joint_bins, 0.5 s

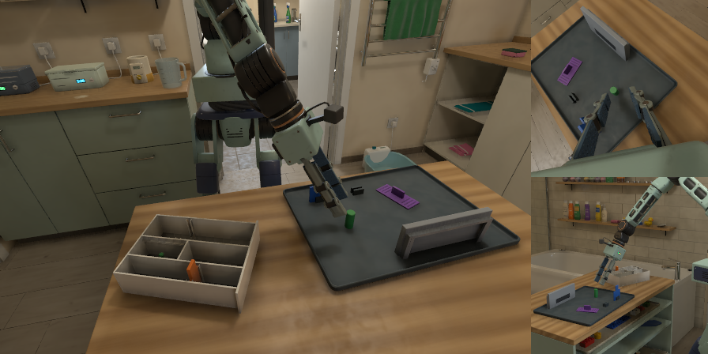R joints 8 50 30 103 18 17 99, 546 267 887, 15 50 -85, 96 -28 1, 44. Torso joints 400. Base. Camera 984 144 1232, -83 -3 -55, -1 100 -5

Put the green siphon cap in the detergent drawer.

122 135 128 120 120 138 121 81 128 128 128 128
